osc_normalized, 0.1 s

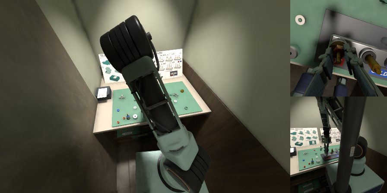R 462 68 95, 0 0 -100, 63 -78 0, 23. Base. Camera -2 129 712, 66 -5 -75, -8 -100 0

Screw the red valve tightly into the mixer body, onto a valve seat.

[0.000, 0.000, 0.000, 0.000, 0.000, -0.249, 0.82, 0.000, 0.000, 0.000]
